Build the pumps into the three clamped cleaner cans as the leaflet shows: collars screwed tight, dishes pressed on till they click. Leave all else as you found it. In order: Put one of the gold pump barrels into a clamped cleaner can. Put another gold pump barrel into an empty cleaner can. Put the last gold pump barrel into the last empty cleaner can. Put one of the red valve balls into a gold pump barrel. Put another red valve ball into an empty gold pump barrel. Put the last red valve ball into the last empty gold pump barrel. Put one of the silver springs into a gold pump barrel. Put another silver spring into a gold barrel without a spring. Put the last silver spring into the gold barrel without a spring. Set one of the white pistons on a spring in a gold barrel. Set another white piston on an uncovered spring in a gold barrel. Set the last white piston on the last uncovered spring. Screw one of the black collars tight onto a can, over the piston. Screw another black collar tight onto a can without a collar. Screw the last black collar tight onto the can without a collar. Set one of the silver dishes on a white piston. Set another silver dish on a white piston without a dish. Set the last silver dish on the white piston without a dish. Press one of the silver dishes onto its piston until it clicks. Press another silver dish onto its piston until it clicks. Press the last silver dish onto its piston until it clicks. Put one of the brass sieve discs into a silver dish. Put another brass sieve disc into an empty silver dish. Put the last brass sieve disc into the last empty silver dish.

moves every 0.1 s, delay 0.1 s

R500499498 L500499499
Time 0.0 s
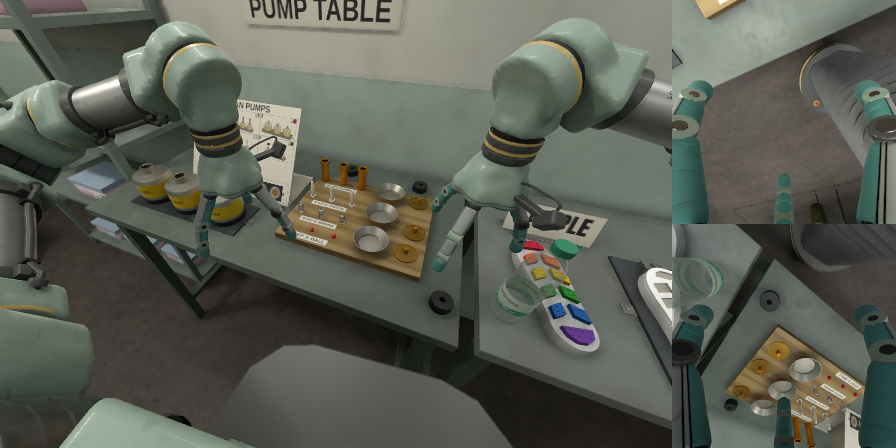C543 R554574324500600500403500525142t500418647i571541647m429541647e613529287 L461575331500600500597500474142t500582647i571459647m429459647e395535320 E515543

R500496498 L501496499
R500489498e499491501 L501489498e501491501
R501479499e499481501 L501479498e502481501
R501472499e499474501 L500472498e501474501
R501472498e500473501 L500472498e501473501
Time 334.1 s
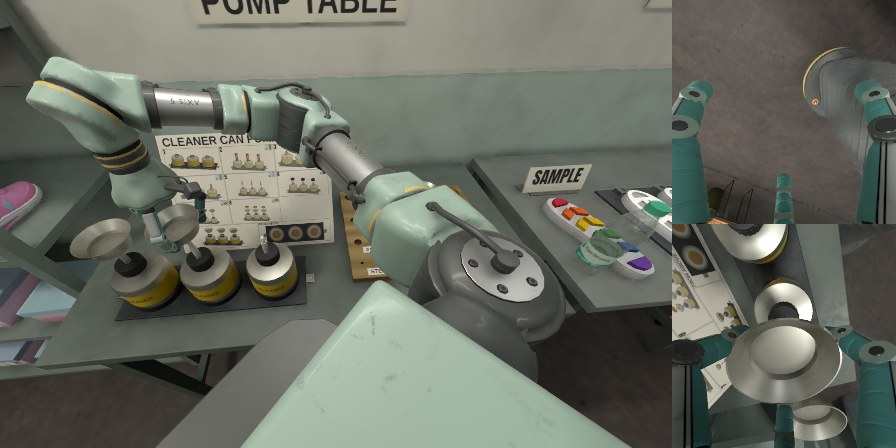C547 R424589330500600500431500428069t500456646i536522646m464522646e487548356 L387593203500600500536500593142t500582647i571459647m429459647e394547134 E450548

R504505501494500506500
hold
hold
hold
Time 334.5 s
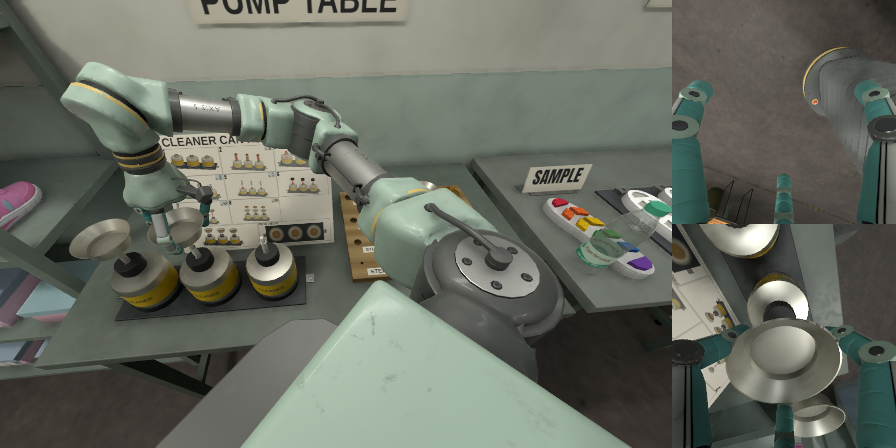C547 R424591330493599493431490428069t500456646i536522646m464522646e491554358 L387593203500600500536500593142t500582647i571459647m429459647e393547134 E450548

hold
hold
R503499501
R503500501t500504499i485497497m516497496
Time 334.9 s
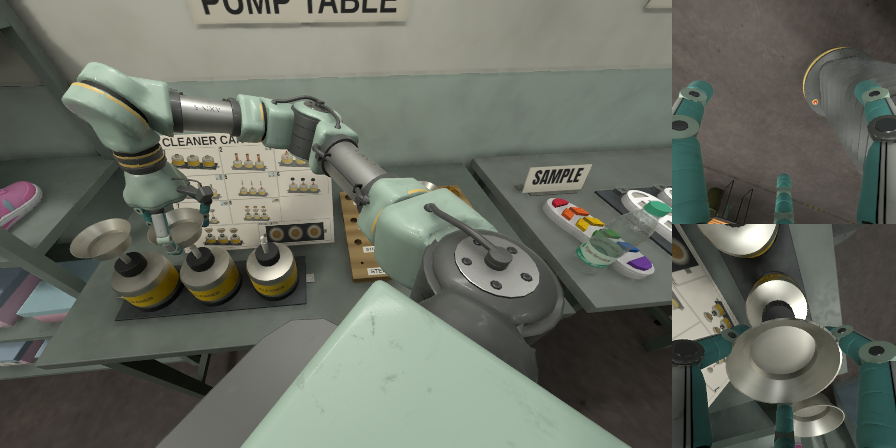C547 R424591330493599493431490428069t500456646i536522646m464522646e492554358 L387593203500600500536500593142t500582647i571459647m429459647e394547134 E450548

R503502501
R502503500m516497497
R501504500i484496497m515496497
R501505499t500503500
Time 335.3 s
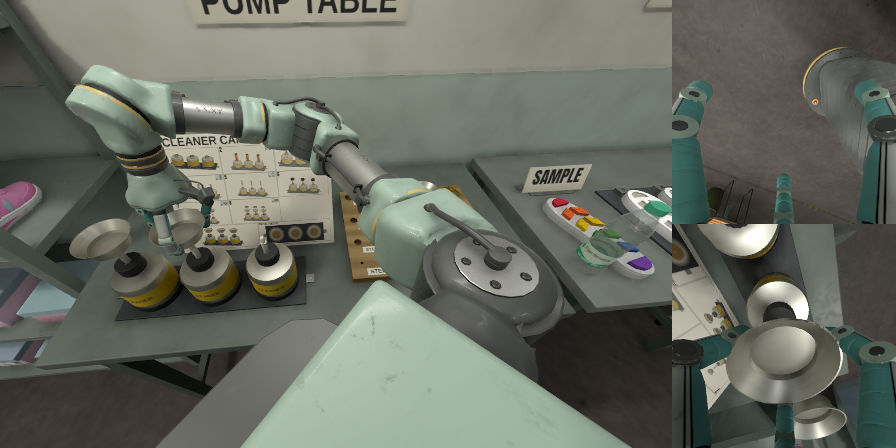C547 R425592330493599493431490428069t500456646i536523646m465522646e492554358 L387593203500600500536500593142t500582647i571459647m429459647e394547134 E450548

R502507499
R502508500
R502506500m516496497
hold
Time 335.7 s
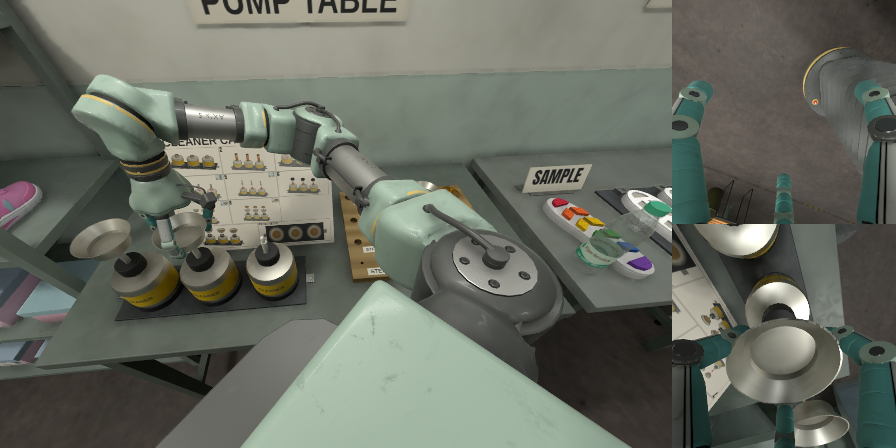C547 R425595330493599493431490428069t500456646i536523646m465522646e492556358 L387593203500600500536500593142t500582647i571459647m429459647e394547134 E450548

R502500500
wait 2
Rt500502500i492498499m508498499
Rt500501500i499500500m501500500
Rt500498500i501501500m499501500
Rt500497500i502501500m498501500
Rt500496500i503502500m497502500
Rt500492500i507504500m492504500
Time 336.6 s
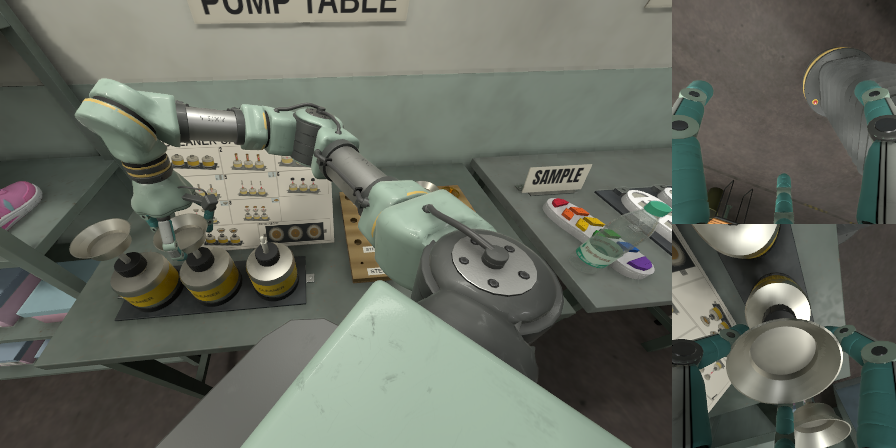C547 R425595330493599493431490428074t500454646i538524646m463523646e492557358 L387593203500600500536500593142t500582647i571459647m429459647e394547134 E450548

Rt500482500i515507500m484508500
Rt500483500i517508500m483508500
Rt500488500i513505500m488506500
Rt500496500m494503500
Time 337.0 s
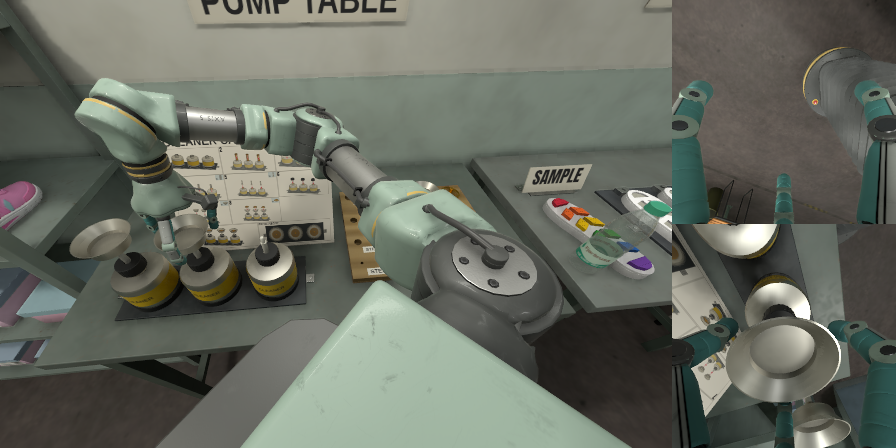C547 R425595330493599493431490428103t500439646i550530646m450530646e492557358 L387593203500600500536500593142t500582647i571459647m429459647e394547134 E450548

hold
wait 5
R502494500
R502484500
R503475500
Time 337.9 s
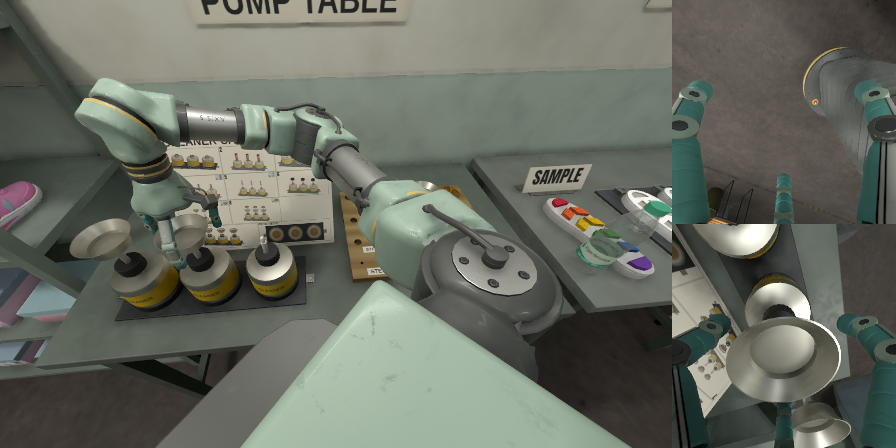C547 R425595330493599493431490428114t500435646i556532646m444533646e492557358 L387593203500600500536500593142t500582647i571459647m429459647e394547134 E450548

R504469499
R514471501
R529476507501500500500
R546484515
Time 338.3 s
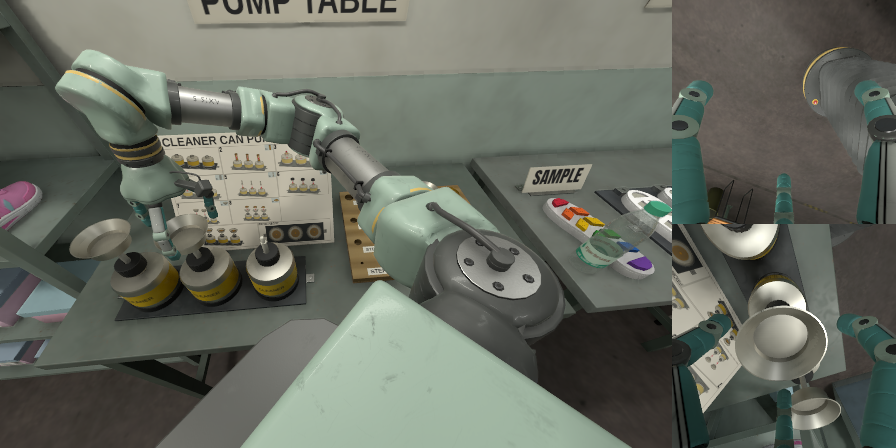C547 R426587330493599493431490428114t500435646i556532646m444533646e492551359 L387593203500600500536500593142t500582647i571459647m429459647e394547134 E450548

R558492523
R564498528501500499500
R566503531
R565505532
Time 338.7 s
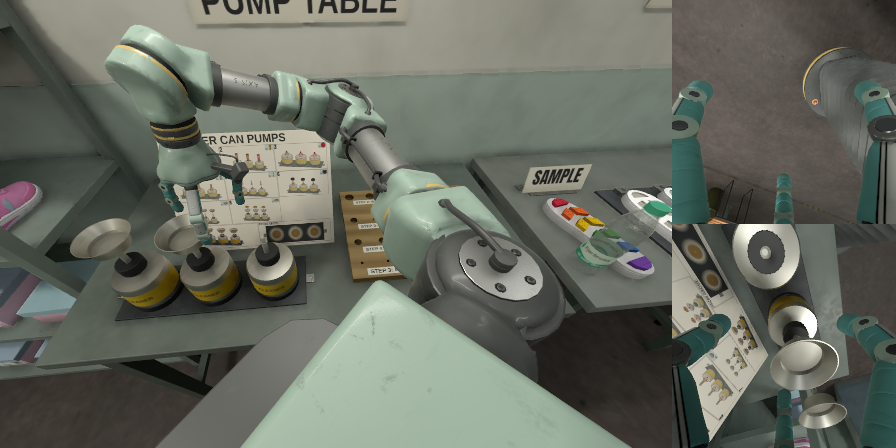C547 R442583336493600494431490428114t500435646i556532646m444533646e508549365 L387593203500600500536500593142t500582647i571459647m429459647e394547134 E450548

R564507532
R564508532501500499500
R563509533
R563510533501500498500
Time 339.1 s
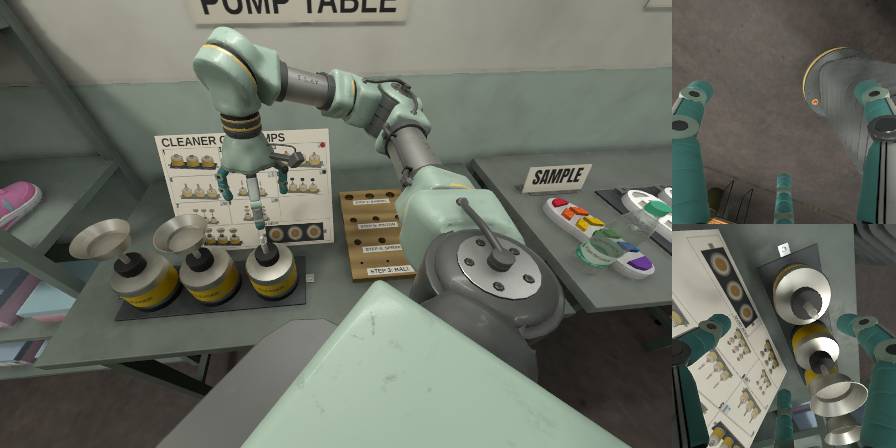C547 R463585347493600495431491428114t500435646i556532646m444533646e531550368 L386593203500600500536500593142t500582647i571459647m429459647e393547134 E450548

R563511534
R563512534501500498500
R563512534
R562512534
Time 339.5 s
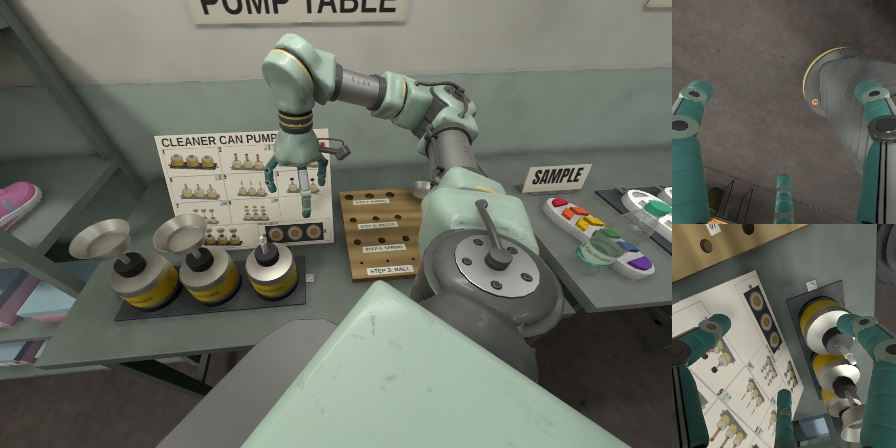C547 R483589358495600495431493428114t500435646i556532646m444533646e554550365 L386593203500600500536500593142t500582647i571459647m429459647e393547134 E450548

R562512534501500499500
R561513534
R561513534502500499500
R561513534
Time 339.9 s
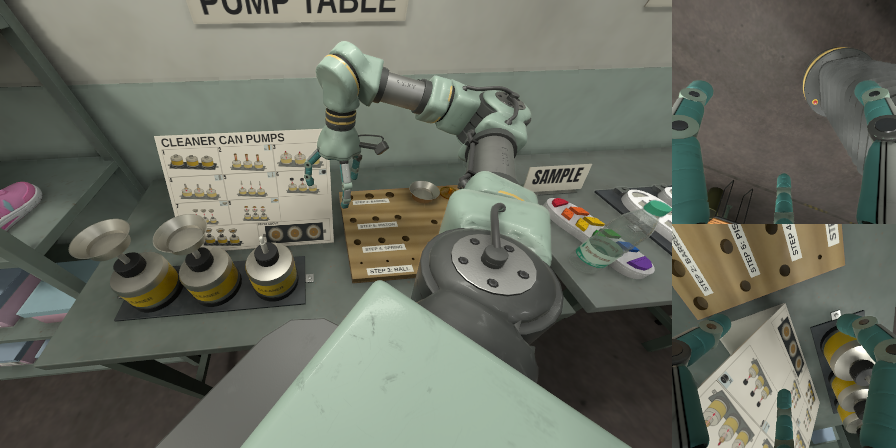C547 R504594370496600496431494428114t500435646i556532646m444533646e573550358 L386593203500600500536500593142t500582647i571459647m429459647e393547134 E450548

R560513533
R560514533501500499500
R560515533501500498500
R560516533
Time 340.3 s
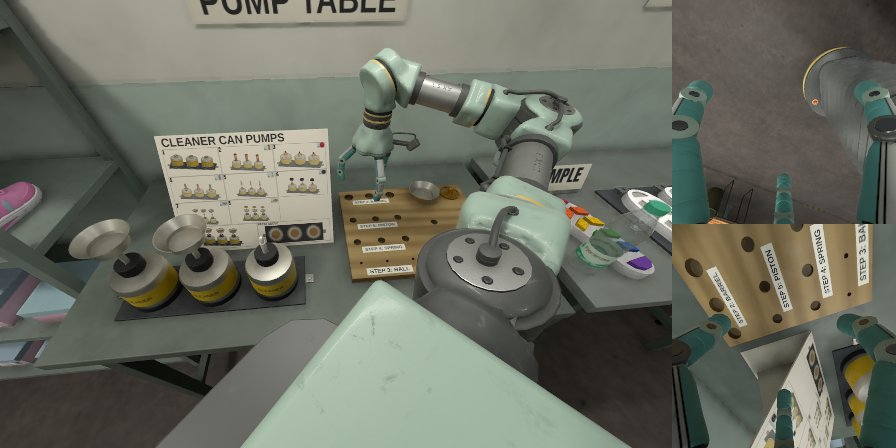C547 R523599382496600497431495428114t500435646i556532646m444533646e587549350 L386593203500600500536500593142t500582647i571459647m429459647e393547134 E450548

R560517533
R560518533502501499500
R561519533
R560521532502500499500
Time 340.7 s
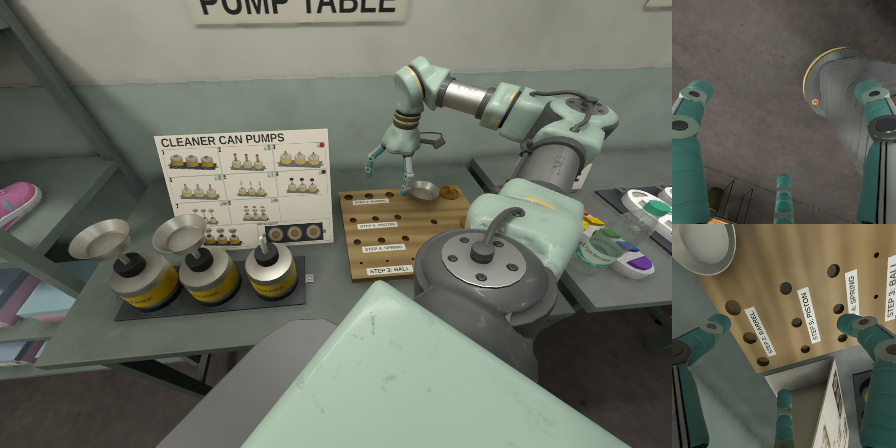C547 R543605393497600497431496428114t500435646i556532646m444533646e594547344 L386593203500600500536500593142t500582647i571459647m429459647e393547134 E450548

R559523532502500499500e503504499
R556527531
R553531529502500498500
R544533524
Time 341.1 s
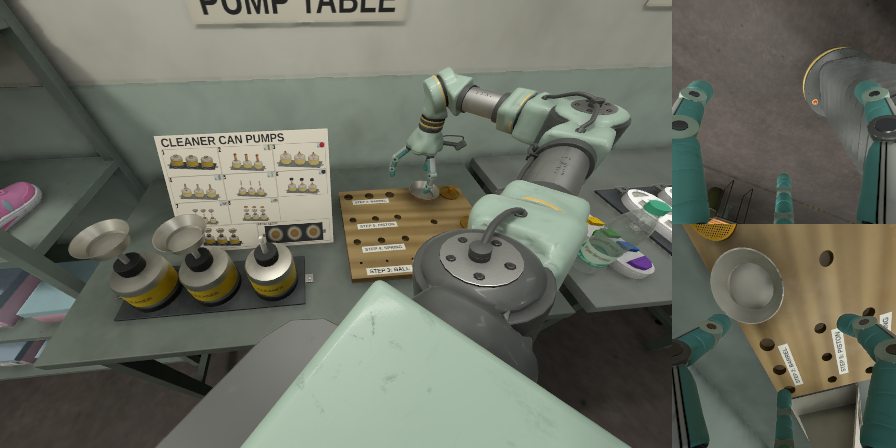C547 R562613404498600499431498428114t500435646i556532646m444533646e595547342 L386593203500600500536500593142t500582647i571459647m429459647e393547134 E450548

R531531516
R518524509
hold
hold
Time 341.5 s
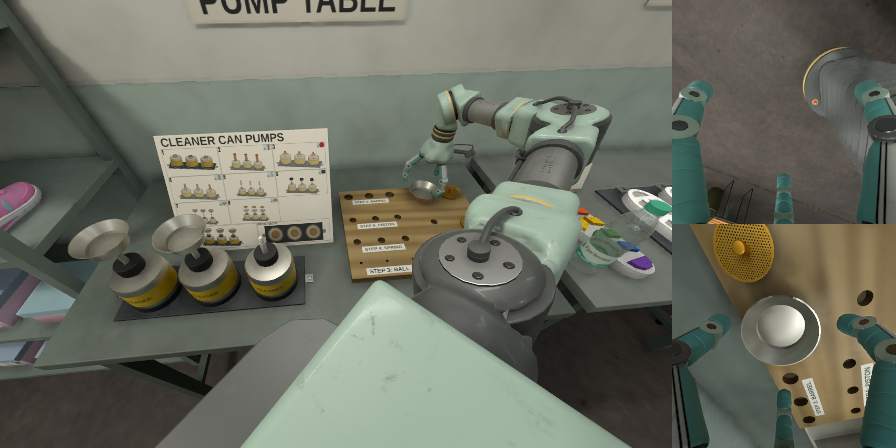C548 R574623411499600500431499428114t500435646i556532646m444533646e593549345 L386593203500600500536500593142t500582647i571459647m429459647e392547134 E450548

hold
hold
hold
R500499498
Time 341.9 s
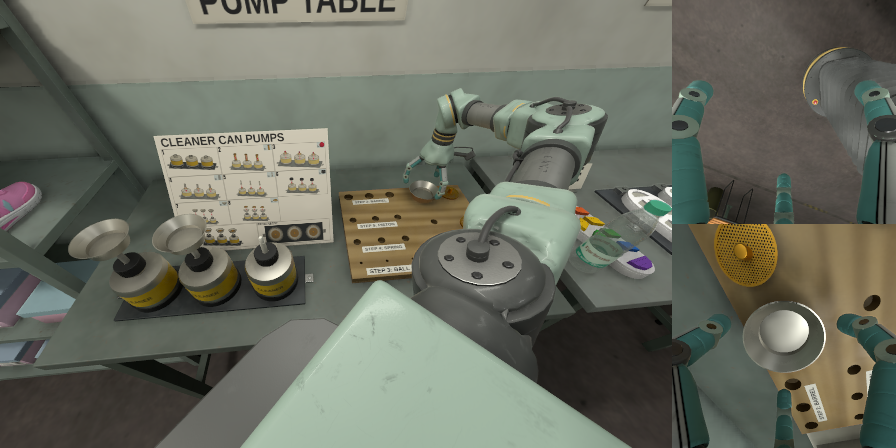C547 R575625412500600500431500428114t500435646i556532646m444533646e592549345 L386593203500600500536500593142t500582647i571459647m429459647e393547134 E450548

R499499497
hold
R499498497
R499498498
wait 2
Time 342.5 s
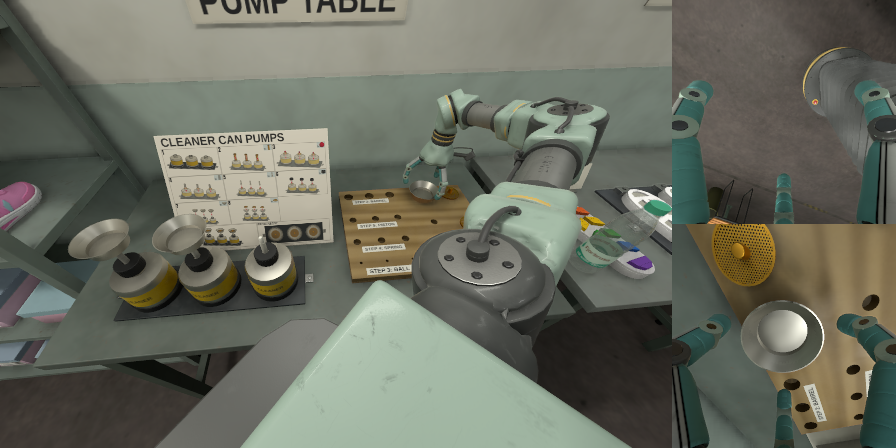C547 R575625411500600500431500428114t500435646i556532646m444533646e593549345 L386593203500600500536500593142t500582647i571459647m429459647e392547134 E450548

R500518500t500504500i497499500m502499500
R500534501t500510500i495497500m505497500
R500536501t500508500i494497500
R501523501t500503500i495497500m505497500
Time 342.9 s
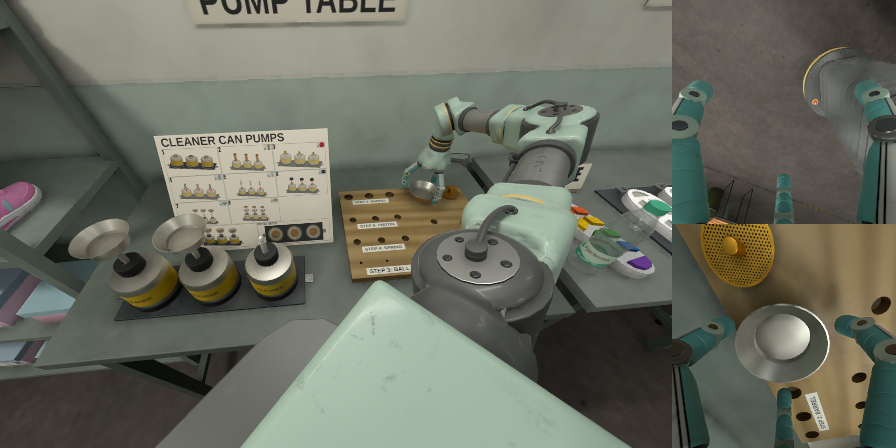C547 R575632412500600500431500428106t500441646i553531646m447531646e591550346 L386593203500600500536500593142t500582647i571459647m429459647e392547134 E450548

R501510500i495497500m505497500
R501502498i495497500m505497500
R500499498t500501500i495497500m505497500
Rt500503500i495497500m505497500
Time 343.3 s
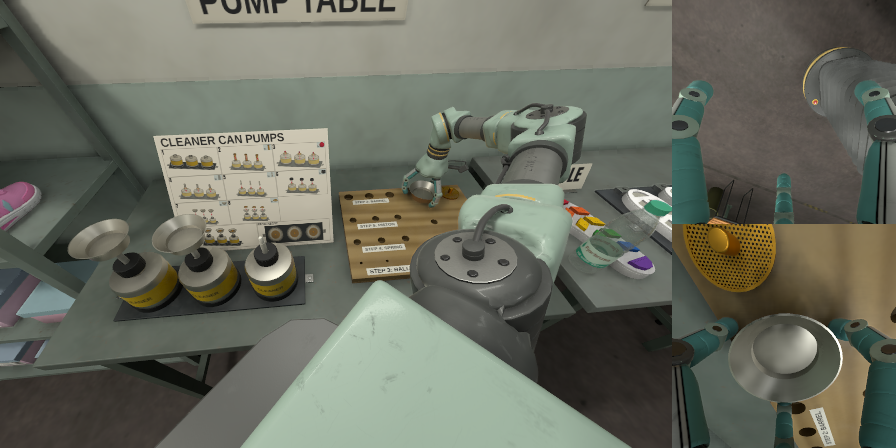C548 R575636412500600500431500428096t500442646i548527646m452528646e589551347 L386593203500600500536500593142t500582647i571459647m429459647e393547134 E450548

Rt500504500i495497500m505497500
Rt500504500i495497500m504497500
Rt500504500i495497500m504497500
Rt500504500i496497500m504497500
